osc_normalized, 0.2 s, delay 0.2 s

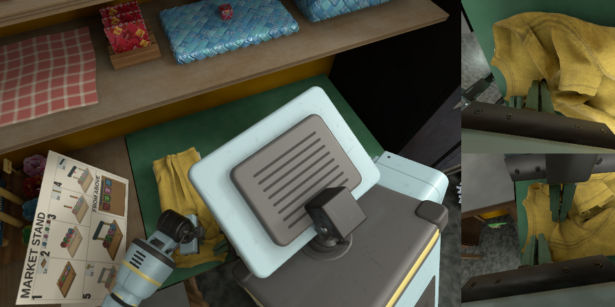R 336 129 18, 29 65 -70, 92 -40 2, 4. L 397 149 24, -11 -18 -98, 78 -62 2, 3. Base. Camera 127 216 980, 40 -33 -86, -70 -72 -4

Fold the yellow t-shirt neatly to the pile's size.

[-0.004, -0.013, 0.000, 0.000, 0.000, 0.000, 0.87, 0.000, 0.000, 0.000, 0.000, 0.000, 0.000, 0.92, 0.000, 0.000, 0.000]
